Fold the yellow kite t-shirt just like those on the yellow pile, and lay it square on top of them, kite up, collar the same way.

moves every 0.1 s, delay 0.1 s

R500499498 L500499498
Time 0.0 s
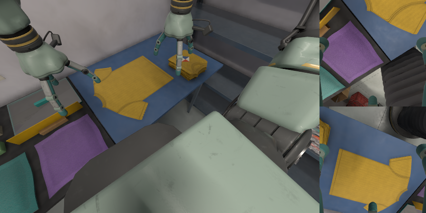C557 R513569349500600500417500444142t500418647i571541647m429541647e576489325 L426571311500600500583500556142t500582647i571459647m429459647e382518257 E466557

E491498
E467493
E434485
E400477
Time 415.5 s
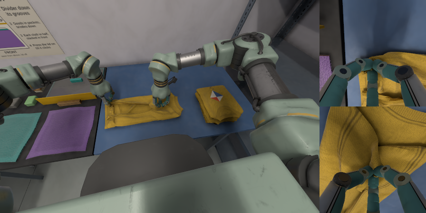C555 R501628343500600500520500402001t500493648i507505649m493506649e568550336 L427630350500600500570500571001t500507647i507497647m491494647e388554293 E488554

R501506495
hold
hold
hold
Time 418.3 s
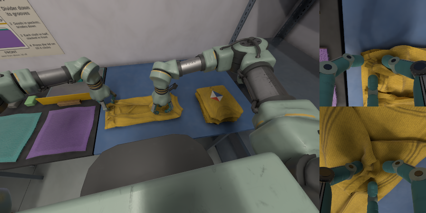C555 R502632337500600500520500402038t500473647i523514646m477513646e569553336 L427633345500600500571500571035t500526646i522488646m478487646e385556291 E488554

R499486498 L499487499
R499485498 L499486499
R499485498 L499486499
R500486498 L499486499
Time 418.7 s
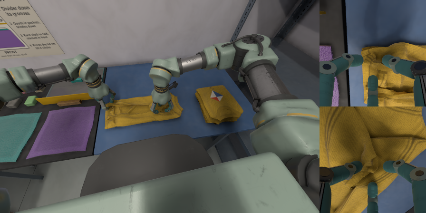C555 R502628337500600500520500402039t500472646i524514646m476514646e569551336 L427629345500600500571500571036t500526646i523487646m477487646e385554291 E488554

R500487498 L499488499
L500491499
hold
R500497499
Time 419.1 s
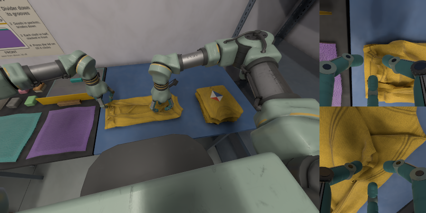C555 R501624336500600500520500402039t500472646i524514646m476514646e569549336 L427626345500600500571500571036t500526646i523487646m477487646e384552290 E488554

hold
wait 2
R500499500 L501498498500499500500t500504500i503498500m497498500
R500499501 L502498497500498501500t500505500i504497500m496497500
R500500502 L503498496500496501500t500505500i505497500m496497500
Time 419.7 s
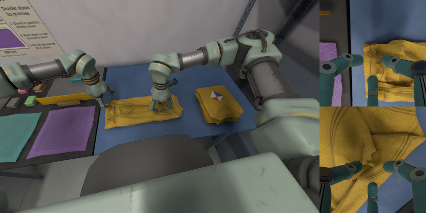C555 R501624337500600500520500402039t500472646i524514646m476514646e569548336 L427626345500600500571500571038t500527646i523487646m476487646e384551290 E488554

R500500502 L504497496500495502500t500504500m496498500
R500500503 L505497496500494502500t500504500i504498500m496498500
R500500504 L506497496501494502500t500504500i504498500m496498500
R500500504 L506497495501494502500t500504500i504498500m496498500
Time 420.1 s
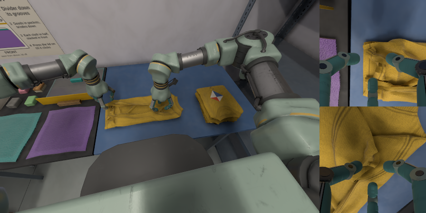C555 R501624337500600500520500402039t500472646i524514646m476514646e569549336 L428625344498600500567501574050t500533646i528484646m472484646e385551291 E488554

R500501504 L506497495501493502500t500504500i504498500m496498500
R499501504501501500500 L506497494500493502500t500504500i504498500m496498500
R499501504 L506497494500492502500t500504500i504498500m496498500
R499501504 L506498495500492502500t500504500i504498500m496498500
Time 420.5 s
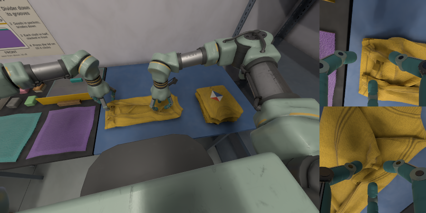C555 R501625339500600500520500402039t500472646i524514646m476514646e569549336 L429625342496600500561502579060t500538646i533481646m467481646e385551291 E488554

R500502504 L506498495500492502500t500504500i504498500m496498500
R500503504 L507499495500492502500t500504500i504497500m496497500
R500503503 L507500494500492502500t500504500i504498500
R500503503 L506501495500492502500t500505500i504497500m496498500
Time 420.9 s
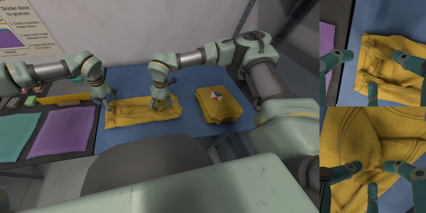C555 R500625341500600500519500402039t500472646i524514646m476514646e568549336 L431624341494600500555503583069t500542646i537479646m463479646e386551292 E488554

R500503502500501500500 L506501495500492502500m497498500
R500503502 L505501496500493502500t500505500i504498500m496498500
R500504502 L506502496500493502500i503498500m496498500
R500503502 L505502496500493502500t500505500i504498500m496497500
